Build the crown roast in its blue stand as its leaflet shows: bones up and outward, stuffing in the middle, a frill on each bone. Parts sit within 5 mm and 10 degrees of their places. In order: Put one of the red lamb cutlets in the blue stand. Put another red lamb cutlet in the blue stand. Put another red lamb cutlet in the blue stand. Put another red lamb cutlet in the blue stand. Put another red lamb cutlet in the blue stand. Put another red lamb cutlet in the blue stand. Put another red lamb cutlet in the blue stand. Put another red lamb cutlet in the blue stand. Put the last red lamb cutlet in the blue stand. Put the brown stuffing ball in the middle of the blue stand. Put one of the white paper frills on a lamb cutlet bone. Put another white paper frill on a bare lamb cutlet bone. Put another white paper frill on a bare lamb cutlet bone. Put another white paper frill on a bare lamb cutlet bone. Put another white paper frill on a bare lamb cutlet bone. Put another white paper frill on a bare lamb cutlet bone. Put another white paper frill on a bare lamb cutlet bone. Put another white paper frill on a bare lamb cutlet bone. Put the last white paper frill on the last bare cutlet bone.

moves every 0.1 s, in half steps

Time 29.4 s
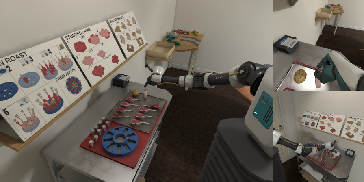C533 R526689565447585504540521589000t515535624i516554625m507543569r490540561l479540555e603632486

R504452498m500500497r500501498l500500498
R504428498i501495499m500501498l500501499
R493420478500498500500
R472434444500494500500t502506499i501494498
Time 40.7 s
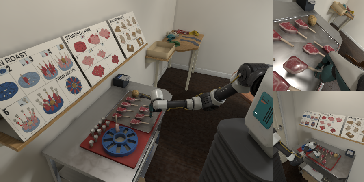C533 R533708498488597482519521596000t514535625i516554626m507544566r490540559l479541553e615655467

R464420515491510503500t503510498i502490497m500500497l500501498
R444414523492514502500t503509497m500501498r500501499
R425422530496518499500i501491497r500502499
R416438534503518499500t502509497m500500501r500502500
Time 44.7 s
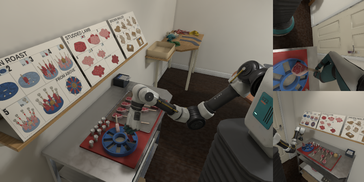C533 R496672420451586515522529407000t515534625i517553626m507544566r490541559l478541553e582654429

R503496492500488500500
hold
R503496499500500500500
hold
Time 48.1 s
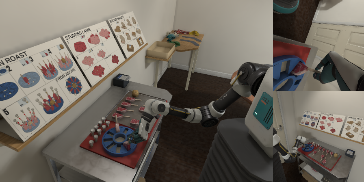C533 R500689419420560492532529410004t515530625i516554626m507544566r490541559l478541553e606663443

Rt500487498i498522499m500499505r500498503l501499504
Rt500492499i499518499m500500506r500498503
Rt500499500i500505499m499500505r500498503l501499504
Rt500504500r500500502l500500502
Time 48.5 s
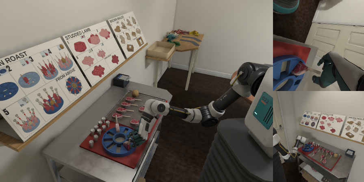C533 R500689419420560491532529410021t515521624i515572626m506544572r490539563l479539558e606663443

Rm500500502r500500502l500500502
hold
Rm500500501r500500502
R503482495r500501501
R507456490r500501501
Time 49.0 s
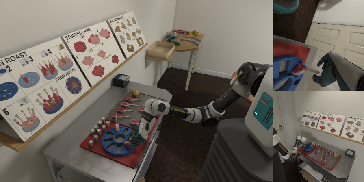C533 R500686418420560491532529410017t515524624i515570626m506543574r490540565l479539559e606663443

R510444499497510493500
R511452519492530483500
R510472543489546473500
R512488555485556469500
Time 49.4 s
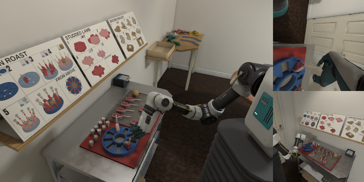C533 R503679424428570505513521403017t515524624i515570626m506543574r490540566l479539559e606662446

R511498564483562467500
R510502566480564468500
R510504566481566471500
R510506566481566474500
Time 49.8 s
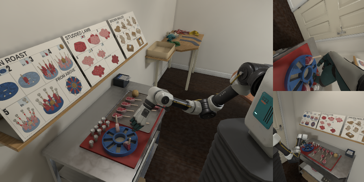C533 R505681439452585522471508405017t515524624i515570626m506543574r490540566l479539559e608659455

R508508568481566478500
R509508570481566478500
R511510571481568481500
R510510573482570484500
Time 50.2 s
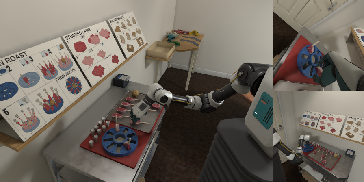C533 R508684454477594526431503427017t515524624i515570626m506543574r490540566l479539559e610656463

R511508571483570486500
R510510573483570486500
R510510573484572487500
R511510574488572490500
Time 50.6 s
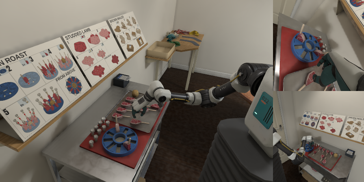C533 R511686470498598520405505469017t515524624i515570626m506543574r490540566l479539559e612652470

R512510573488572492500
R514510574490572493500
R516510575492572495500
R514510574493572496500
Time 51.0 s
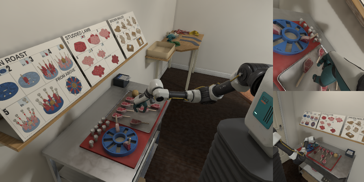C533 R514689483510599511401508513017t515524624i515570626m506543574r490540566l479539559e613649473

R514512574493574496500
R514510574495574497500
R517510573496574495500
R519510574498574496500
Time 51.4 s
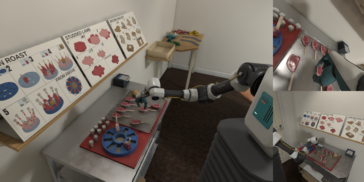C533 R518692500516599498426513565017t515524624i515570626m506543574r490540566l479539559e610648474

R518510571499572497500
R519510570499572497500
R520512568498572499500
R520512568498574499500
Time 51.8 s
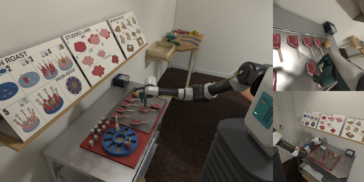C533 R522695515513598488468515593017t515524624i515570626m506543574r490540566l479539559e603646473

R522516569501574498500
R521520566501572498500
R519532551502558501500
R514544530502538501500
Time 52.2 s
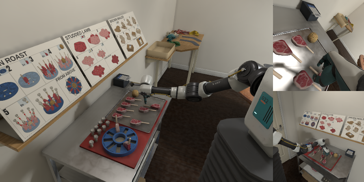C533 R525701528507598483513516598017t515524624i515570626m506543574r490540566l479539559e591642470

R508542510502518501500
R503520499
hold
hold
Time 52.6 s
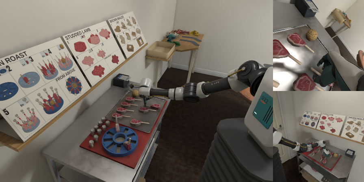C533 R526706529506598484517515597017t515524624i515570626m506543574r490540566l479539559e587641467

hold
hold
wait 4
R507512497t500504500i500494499
R507528497498502499500
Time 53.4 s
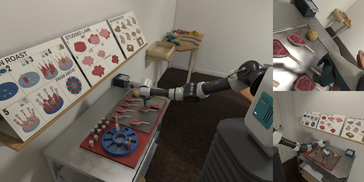C533 R526706529506598484517515597017t515524624i515570626m506543574r490540566l479539559e586641467

R504530498t500504500i500494500
R501518498t500504500i500496500
Ri500496500
R505502496t500503500i500496500
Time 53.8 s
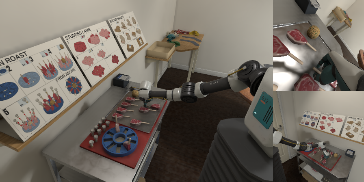C533 R526712529506598483518516597007t515530624i515562625m506543574r490540566l479539559e582639465

Rt500503500i501496500
Rt500504500i501496500
Rt500504500i501496500
Rt500504500i500496500
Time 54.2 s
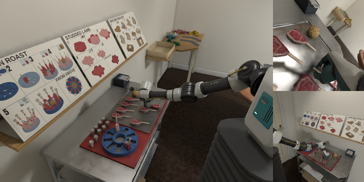C533 R526712529506598483518516597001t515534624i516557625m506543574r490540566l479539559e582639465

Rt499500500i500496500
Rt500504499i500497499
Rt501510496i501492496m500500498r500500498l500500498
Rt502517494i503487494m500500497r500500497
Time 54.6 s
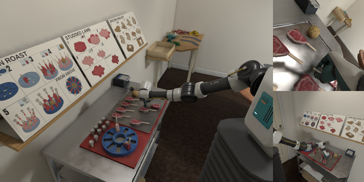C533 R526712529506598483518516597000t515534624i516555625m506543574r490540566l479539559e582639465

R503498495i503486494m500500497l501500497
R505492496497500501500t501512496i502489496m500500497r500500497
R504484498493500500500t501509497i501492497m500500497r500500497l501501498
R508468498494498501500t501507498i500493498m500500497l500500498
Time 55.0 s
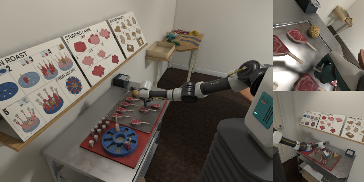C533 R526711529506598481518518597000t515536624i517555625m506544570r491540561l479540556e583639465

R514450493499496502500t501506498i500494498m500500497r500500497l500500498
R524440489503494499500t501505499i500495498m500500497l500500498
R531436485507492500500m500500497r499501498l500501498
R542438480513490499500t501505499i501496499m500501498
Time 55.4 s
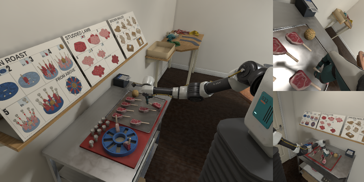C533 R530701527506598483514516598000t515535624i516555625m506544566r490540559l479540553e596643473

R550442475517490497500i500497499l500501499
R558446469521490497500t501504499r500502500
R572450463528488497500m500500501r500501500
R573444462528488497500l500500501
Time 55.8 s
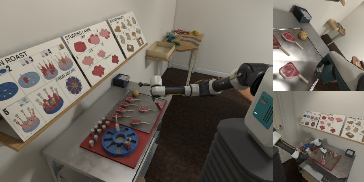C533 R541691522509600500506500600000t516536624i516556625m506545565r490542558l478541552e617642482

R556422472520492499500t500504499
R527414473520490506500r500500501
R501430455527476517500
R481456430529462526500
